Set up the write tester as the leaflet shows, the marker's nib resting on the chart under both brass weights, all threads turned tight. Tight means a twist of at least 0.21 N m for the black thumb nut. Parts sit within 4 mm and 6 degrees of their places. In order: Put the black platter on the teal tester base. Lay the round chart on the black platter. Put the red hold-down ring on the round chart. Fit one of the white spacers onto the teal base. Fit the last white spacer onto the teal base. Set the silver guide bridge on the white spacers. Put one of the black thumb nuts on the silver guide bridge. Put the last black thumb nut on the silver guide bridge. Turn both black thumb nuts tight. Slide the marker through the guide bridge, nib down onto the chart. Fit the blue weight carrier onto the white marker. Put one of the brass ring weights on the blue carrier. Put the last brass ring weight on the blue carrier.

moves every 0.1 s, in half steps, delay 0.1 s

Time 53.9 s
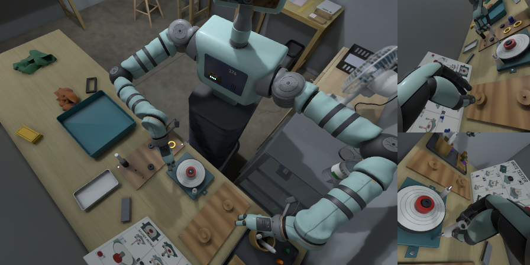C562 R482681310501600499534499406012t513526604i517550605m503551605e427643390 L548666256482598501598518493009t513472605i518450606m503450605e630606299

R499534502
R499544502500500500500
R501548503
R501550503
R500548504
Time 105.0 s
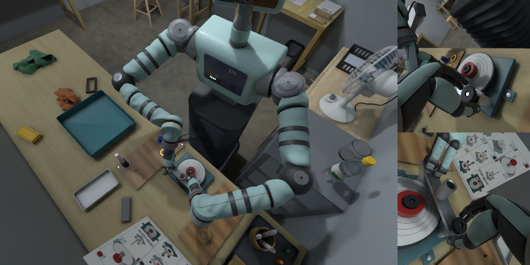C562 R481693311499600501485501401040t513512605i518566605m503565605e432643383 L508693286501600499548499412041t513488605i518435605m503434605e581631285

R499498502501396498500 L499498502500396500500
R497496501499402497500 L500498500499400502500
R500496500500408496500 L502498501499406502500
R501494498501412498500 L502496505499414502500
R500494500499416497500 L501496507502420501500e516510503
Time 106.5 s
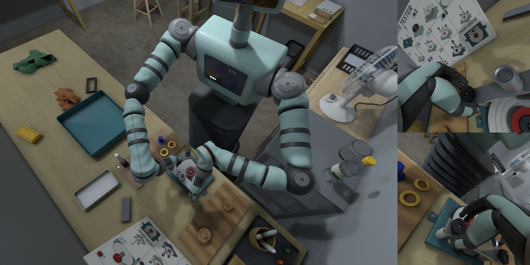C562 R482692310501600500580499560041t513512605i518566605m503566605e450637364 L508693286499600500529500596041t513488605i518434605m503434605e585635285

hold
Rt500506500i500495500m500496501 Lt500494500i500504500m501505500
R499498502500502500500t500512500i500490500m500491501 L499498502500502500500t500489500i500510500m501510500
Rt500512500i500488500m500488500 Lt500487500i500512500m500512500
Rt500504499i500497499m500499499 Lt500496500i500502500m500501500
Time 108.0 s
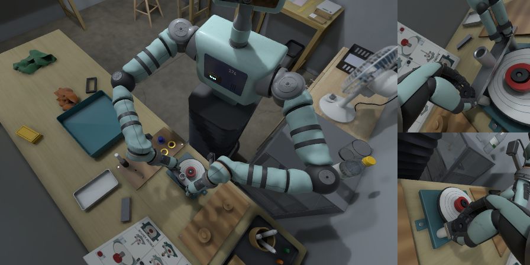C562 R481693310499600501597501474023t511521604i518557605m503556604e434638379 L508693287501600500593499537022t514478604i518443605m503443605e599629285

R499498502498588499500 L502496501502588501500
R500498504500590500500 L500498500499588502500
R502498505500596500500 L499496502499596502500
R502498505500600500500 L499496502502604501500
R501496503498604499500 L498496504502608501500
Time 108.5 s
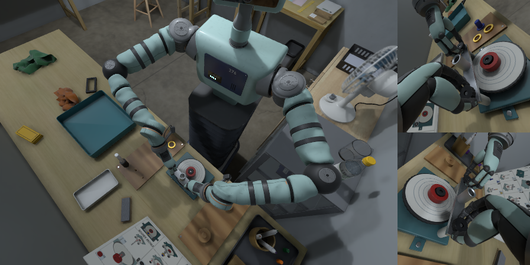C562 R481693311499600501541501409023t512522604i518558605m503558605e426632387 L508693286501600500588499452022t514478604i518443605m503443605e597625284

R499496502498606499500t505515496i499489497m501495498 L498496504500606500500t498483495m501505498
R498496504499608502500 L499496506500606500500
R498496504499608502500 L499496506500608500500
R498496504499606502500 L500496504498608499500
R500496504501590503500e558502442 L500496504498594499500
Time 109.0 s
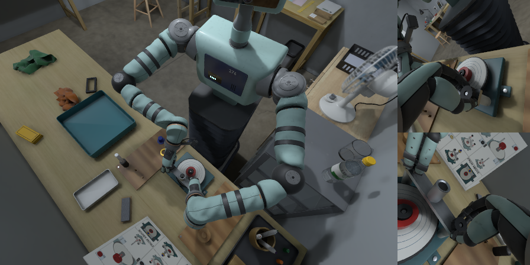C562 R481693311502600500445501417023t514522604i518558605m504557604e434639379 L508693286499600501507501400023t514479604i518443605m504444605e576632285

R500496504501570503500 L499496506498574499500
R500496504501544503500t501515496 L499496506496544498500
R500496504501518503500t501511497i499492498m500498499 L499496506497518497500
hold
R498496504 L499496506498502499500
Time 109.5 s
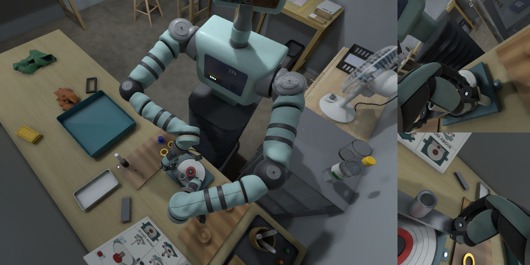C562 R481693311500600500414500449023t514522604i518558605m504557604e444638369 L508693286500600501463501407023t514479604i518443605m504444605e563632288

Rm500497499
Rt501511497 Lt498484496i499509498m500504499
Rt500505499i500497500m500499500 Lt499493498i500504499m500502499
R498496504500502500500t500499500i500501500m500501500 L499496506498504499500t500501500i500499500m500499500
Ri500501500
R500496504500498500500t500499500i500502500m500502500 L500496504498500499500t500501500i500498500m500498500
R500496504500482500500t500498500i500502500m500503500 L501496503499482497500t499501500i500498500m500497500
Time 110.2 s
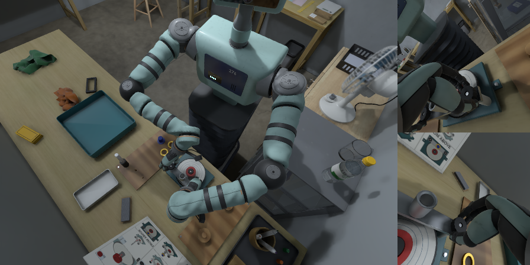C562 R481693311500600500414500450026t514520604i519559605m503558604e444638369 L508693286499600500461500408026t515481605i518442605m504443605e563632288

R499496502498458499500t500496500i500504500m500504500 L501498503501458498500t499503500i500496500m500495500
R499498502498432499500t500493500i500506500m500506500 L501498503500432500500t499507499i500493500m500492500e549500487
R501498503500408500500i499504500m500505501 L501498503500408500500t499506499
R501498503500396500500t499496500m500504501e444490559 L501498503500396500500t499504500
R501496503500394500500i499501500 L502496501500394500500t499501500
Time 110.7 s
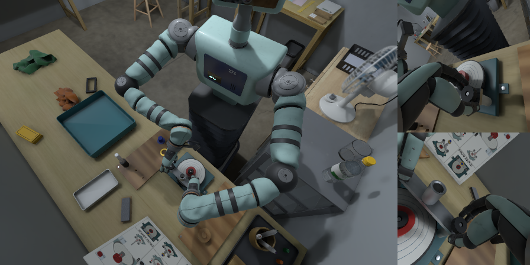C562 R481693311500600501448500415038t514514604i518565605m503564604e436641378 L508693287500600500510500400039t513487604i518436605m504435605e574632286

R501496503501394498500 L502496501499396502500
R501498503501394498500 L502498501499394502500t500499500
R499498502499396497500 L502498501500396500500e561462500
R498496499499402497500 L501498503500400500500
R496494498499410497500 L501496503499408502500
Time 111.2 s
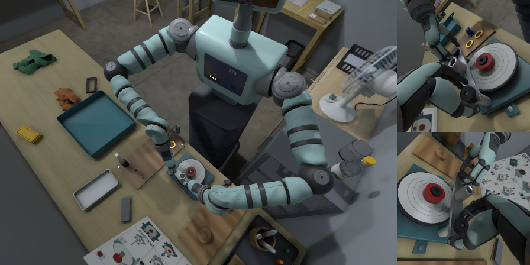C562 R482693311499600501544501410041t513512604i517566605m503566605e426633387 L508693286501600500589499455041t513488604i518434605m504434605e596627284

R500494500501414498500 L501496507499416502500e513488501
R502496501501416498500 L499496506500418500500e514530504
R504496502499408497500 L499498502500410500500
R503496503498400499500 L498496499499400502500
R503498503500396500500 L499496497497394503500
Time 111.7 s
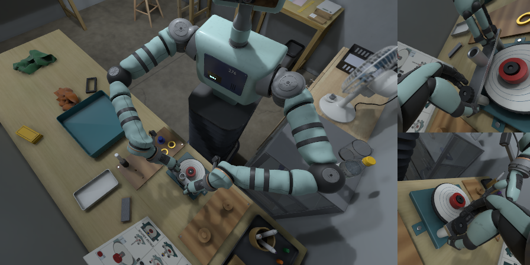C562 R481693310500600500596500473041t513512604i517566605m503566605e432636380 L508693287502600501593498536041t513487604i518434605m504434605e599626285

R503498503502396501500 L500496500497394501500
R501496503500412500500 L500496500498412499500
R501496503499434502500 L499496502498434499500
R500496504499462502500 L499496502498462499500
L500496504498486499500
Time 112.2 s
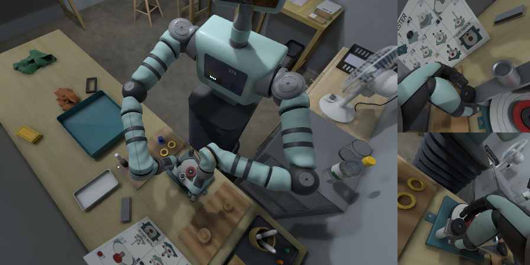C562 R482693310501600500584499555041t513512604i517566605m503566605e449636365 L508693286499600501534500594041t513487604i518434605m504434605e586634285

hold
hold
R501498503t500503500i500498500m500498500 Lt500498500i499502500m500502500
R501498503499502502500t500508500i500492500m500492500 L499498502501502498500t500492500i499508500m500507500
Rt500512500i500488500m500488500 Lt500488500i500512500m500512500
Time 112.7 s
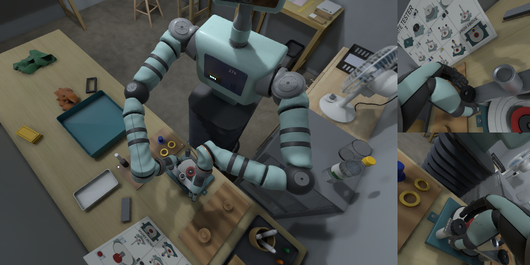C562 R482693311501600500580499560040t513513604i517566605m503566605e450636364 L508693286499600500528500596040t513487604i518435605m504434605e585634285

R501496503500500500500t500504500i500496500m500497500 L501496503500500500500t500491500i500508500m500508500
R501496503t500505499i500499499m500501499 L501496503t500496500i500502500m500500499
R500496504500504500500t501510498i500497499m500501499 L501498503500504500500t501492498i499504498m500499499
R500496504500524500500t501517495i500492497m500497498 L501498503500524500500t501487496i499508497m500502498e516492498
R501498503500548500500i500493498 L501496503498548499500t501491497i500506498m500502499
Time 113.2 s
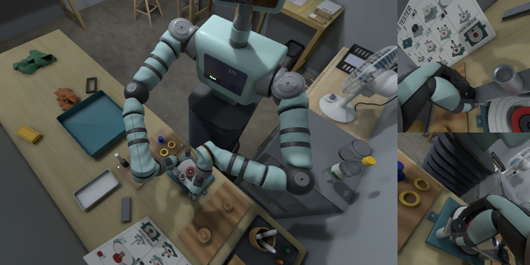C562 R482693310500600500581500558027t512519604i518558605m503559605e450636364 L508693286500600500530500595025t513479605i518442605m504441605e585634285

R500498504500576500500t503518495i500491498m500495499 L501496503500574500500t500491498i500507499m500504500
R502496505500596500500 L501496503500596500500t500489497i500508498
R503496503500604500500i499490498 L501496503500606500500t500487497i500509498m500504500
R501496503498604499500 L500498504502606501500t500485496i500510498m500504499
R500496504498596499500 L500496504501596503500t500484495i500511497m500505498e504446495
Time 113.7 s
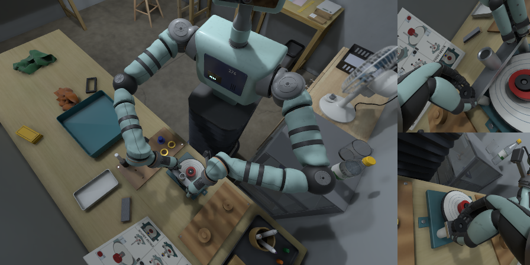C562 R481693310499600501599501489023t511521604i518556605m503556604e435638378 L508693287502600500586499551023t514478604i518443605m503442605e598629285

R499498502498588499500 L502496501501586503500
R498498504498586499500 L501496498500584500500e482492497
R500498504498590499500 L500496500500588500500
R500498504501594498500 L499496502501596503500
R500498504500600500500 L498496504501604503500
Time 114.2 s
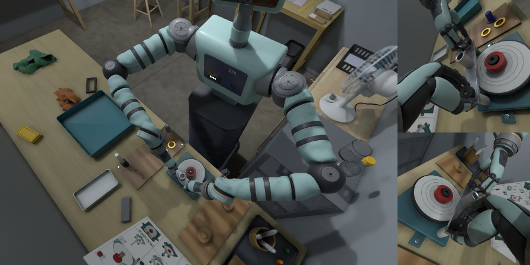C562 R481693311499600500556501417023t512522604i518558605m503557604e426632387 L508693286501600500595499469022t514478604i519443605m503443604e597623284

R499498502499604502500t504515496m501495499 L498496504500606500500
R498498504497606501500 L498496504500608500500
R498498504497606501500 L498496506500608500500
R498498504500606500500 L498496506498606499500
R500498504501600503500e559508439 L499496506498602499500e403494517
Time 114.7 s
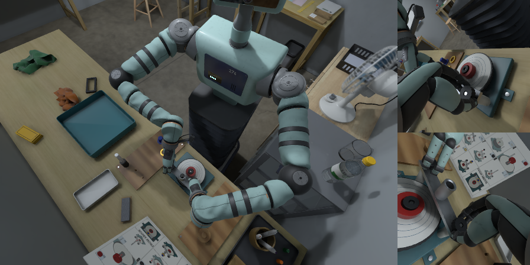C562 R481693311501600500463500407023t513522604i518558605m504557605e433639381 L508693286499600501527501404022t514479604i518444605m503443604e579632285

R500498504501582503500 L499494506498584499500
R500496504501558503500 L498494506498560499500
R500496504501530503500 L498496506497532497500t498483495i499509498
Rt502512497i499491498m500497499 L499496506
R498496506500502500500t502510498i499492498 L499494506498502499500
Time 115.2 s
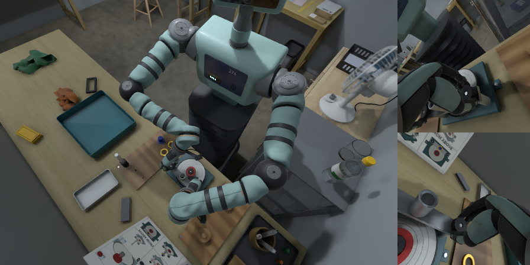C562 R482693310500600500414500448023t513522604i518558605m504557605e444638369 L508693286500600501463501407022t515479604i519444605m503444604e563631288

hold
Rt501512497i499491498
Rt501508498i500494498m500498499 Lt498489497i499506498m501502499
R498498504t500502500i500499500m500499500 L499496506498504499500t499497500i500501500m500501500
R498498504500502500500t500499500i500501500m500501500 Lt500501500i500499500m500499500
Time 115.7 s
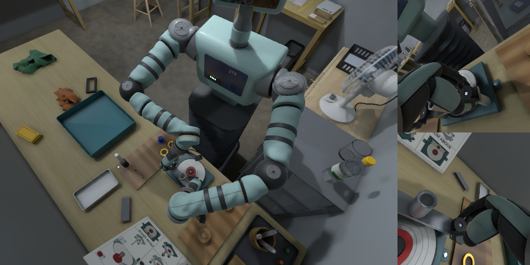C562 R481693311500600500414500449024t514521604i518558605m503557605e444638369 L508693286500600500462500407023t515479604i518443605m503443604e563631288

Rt500499500i500502500m500502500 L498496504t500501500i500498500m500498500
R499498502500492500500t500498500i500502500m500503500 L499496502498492499500t499501500i500498500m500497500
R499498502500468500500t500498500i500503500m500503500 L501496503498470499500t499502500i500497500m500497500
R501498503500444500500t500493500i500507500m500507500 L501498503500444500500t499507500i500492500m500493500
R498498504500420500500t499494500i500505500 L501498503500420500500t498507500i500493500
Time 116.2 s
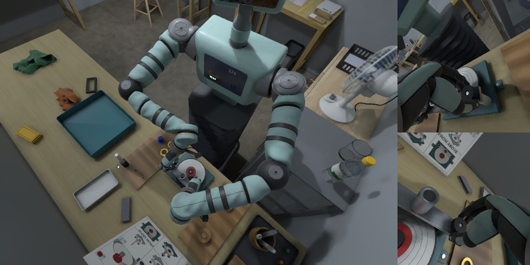C562 R481693311500600500423500436030t514518605i518561605m503560605e442639371 L508693286500600500477500403030t515482604i518440605m503440604e565631288

R499496502499402497500e441496560 L503496503500404500500t498504500m500495501
R501496503499396497500i500501500 L503496503500396500500i499499500e588496488
R501496503500394500500m500501501 L502498501500394500500
R501496503500394500500 L502498501500394500500m500499500
R501498503501396498500 L502498501499396502500e568470499
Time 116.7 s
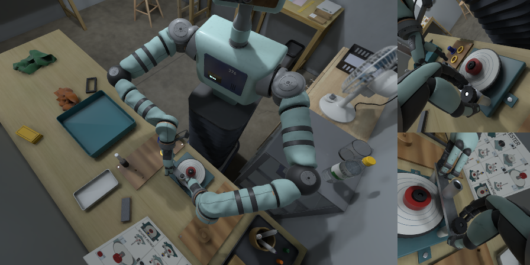C562 R481693311499600501505501400041t513512605i518566605m503566605e429638385 L508693286501600499564499423041t513487604i518434605m503434605e586631284

R499498502502400496500 L500498500499400502500
R496496498499404497500 L499498502499404502500
R499494497499412497500 L500496504499412502500e517468501
R502494501499416497500 L501496507502418501500e520518504
R504496502499412497500 L500496504502414501500e515554506
